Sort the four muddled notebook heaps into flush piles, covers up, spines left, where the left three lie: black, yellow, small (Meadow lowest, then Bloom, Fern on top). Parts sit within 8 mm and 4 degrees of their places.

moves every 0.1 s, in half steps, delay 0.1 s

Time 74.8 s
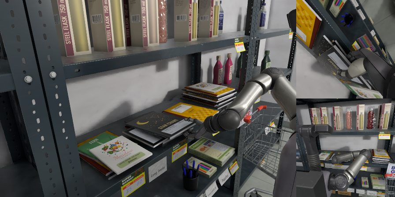C517 R536588449429490570493600507027t512520604i518559605m504559605r490560602e622545456

R491514507457500456500i500499500
R488516508449500447500
R486516508447500448500
R490514505455500455500
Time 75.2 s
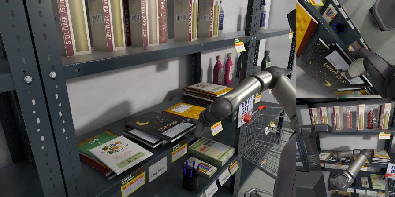C517 R535591450430516570512599489027t512520604i518559605m504559605r490560602e622544455

R493510502464500465500i499499500
R502506494i499500500
R509504486491500490500
R521502478
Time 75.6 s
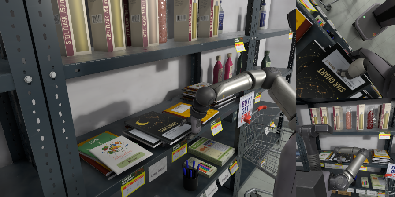C517 R534595451439552560537586463027t512520604i517559605m504559605r490560602e618544455

R528500470
R528498470
R525498473
R517498483
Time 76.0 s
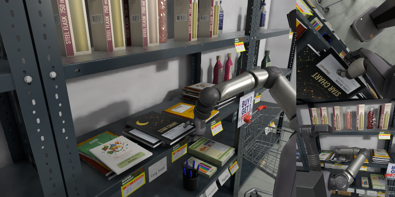C517 R538595447440553560537585463027t512520604i517559605m504559605r490560602e620543455

hold
R501500496
hold
hold
hold
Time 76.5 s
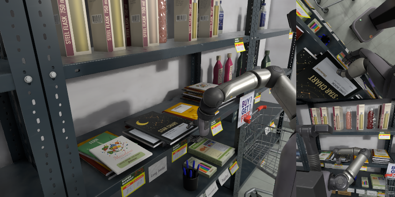C517 R540595445440553560537585463027t512520604i517559605m504559605r490560602e622543455

R500490478499486497500e501504503
R498482461495472496500
R481476461494460493500
R462476477496460494500
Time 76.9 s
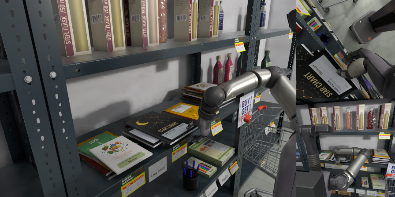C517 R540594441435555553542584465027t512520604i517559605m504559605r490560602e622543455

R454482502498472495500
R457490518
R462496528
R465498532
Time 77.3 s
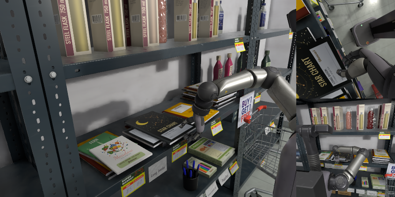C517 R532591441430558542550582471027t512520604i517559605m504559605r490560602e618544454

R467500532i501500500
R470500529
R474500522
R482498515
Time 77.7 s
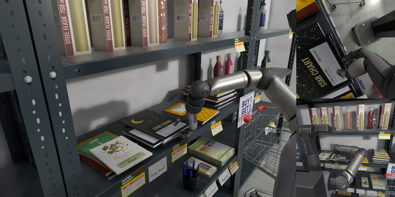C517 R527591447430558542550582471027t512520604i518560605m504559605r490560602e615545454

R489498507i500499500
hold
R505494493
R512484485501502503500
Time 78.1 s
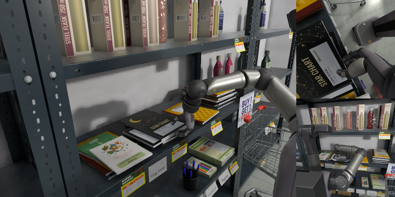C517 R525591448430557542549582471027t512520604i518560606m504559605r490560602e613545454

R518464475507512511500
R518444464515524523500
R515430459523536530500
R511430459526540533500
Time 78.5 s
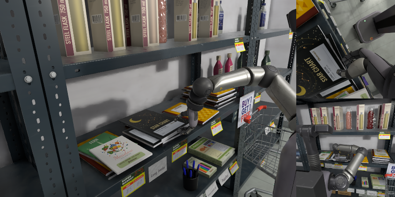C517 R528585444429549551540587471027t512520604i518559606m504559605r490560602e615542453

R506450472519530524500
hold
R500492496
hold
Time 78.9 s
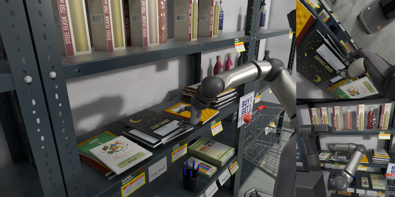C517 R529576441433535566524594476027t512520604i518559606m504559605r490560602e616535448

hold
R497504535510484485500
R495508577519466471500
R492512625530446454500
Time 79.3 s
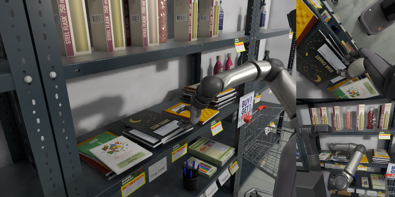C517 R529577443432535564529593479027t512520604i518559606m504559605r490560602e616535448

R489514656537432446500
R488516681548418439500
R486518698557408438500
R484522708563400440500
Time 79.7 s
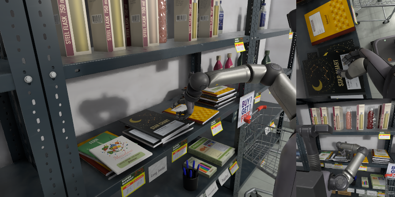C517 R527580470423547543558579518027t512520604i518559606m504559605r490560602e618540452

R483522710568394444500
R486522702567394452500
R486522691566396461500
R486522668559406469500
